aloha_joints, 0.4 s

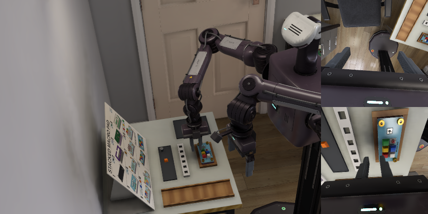R joints 76 70 -98 117 -65 -8 56, 383 -248 78, 3 17 -98, -98 20 0, 24. L joints 161 35 -130 112 -81 53 150, 401 193 443, 0 0 -100, 0 -100 0, 110. Torso joints 773. Base. Camera 877 1077 1532, -20 -74 -65, -94 33 -9
[2.808, 0.610, -2.270, 1.950, -1.408, 0.917, 2.625, 1.00, 1.325, 1.214, -1.708, 2.041, -1.130, -0.142, 0.973, 0.22, 0.773, 0.000, 0.000, 0.000]

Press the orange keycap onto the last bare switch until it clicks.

[2.809, 0.613, -2.269, 1.954, -1.408, 0.916, 2.627, 1.00, 1.352, 1.017, -1.666, 1.609, -1.171, 0.004, 0.744, 0.22, 0.773, 0.000, 0.000, 0.000]
